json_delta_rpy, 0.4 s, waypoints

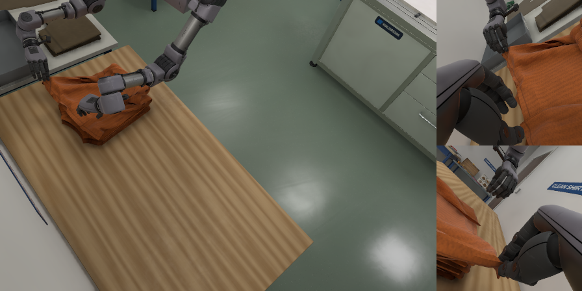R 566 -216 145, 30 49 -82, 20 81 55, 0, tips 14 38 125, 21 51 126, 5 51 126, -11 47 122, -28 49 109. L 560 101 188, 5 -14 -99, -9 98 -15, 26, tips 15 -26 124, 22 -68 125, 5 -67 125, -13 -68 122, -32 -68 109. Base. Camera 1012 896 1362, -50 -24 -84, -63 76 16

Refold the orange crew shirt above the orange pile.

{"right": {"position": {"x": 7.8, "y": 13.0, "z": -26.3}, "rotation": {"roll": -12.1, "pitch": 8.0, "yaw": 5.4}, "thumb": {"thumb_x": 5.3, "thumb_y": 32.3, "thumb_z": -14.7}, "index": {"index_x": -1.0, "index_y": -18.5, "index_z": -8.3}, "middle": {"middle_x": 0.0, "middle_y": -8.5, "middle_z": -4.4}, "ring": {"ring_x": 0.4, "ring_y": 0.7, "ring_z": -0.1}, "little": {"little_x": -0.4, "little_y": -0.2, "little_z": 0.0}}, "left": {"position": {"x": 0.2, "y": 7.9, "z": -0.1}, "thumb": {"thumb_x": -0.1, "thumb_y": -0.2, "thumb_z": -0.3}, "index": {"index_x": -0.1, "index_y": 0.2, "index_z": 0.0}, "middle": {"middle_x": 0.0, "middle_y": 0.1, "middle_z": 0.0}, "ring": {"ring_x": -0.3, "ring_y": 0.7, "ring_z": -0.3}, "little": {"little_x": -0.1, "little_y": 0.0, "little_z": 0.0}}, "base": {"forward": -0.1, "left": 0.0, "turn_left": 0.0}}
